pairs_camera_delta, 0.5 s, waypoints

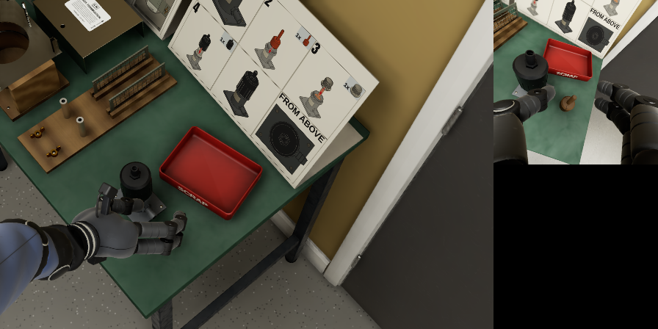R -161 89 1311, 49 -15 86, 83 36 -41, 66, tips 0 -45 177, 15 43 178, -15 43 178. Base. Camera 1376, 8 -43 -90

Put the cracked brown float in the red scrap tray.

position x=+1 y=+13 z=+16 rotation rx=-1.6 ry=+3.2 rz=-6.0 thumb thumb_x=+0 thumb_y=+0 thumb_z=+0 index index_x=+0 index_y=+0 index_z=+0 middle middle_x=+0 middle_y=+0 middle_z=+0 | base forward=+0 left=+0 turn_left=+0.0
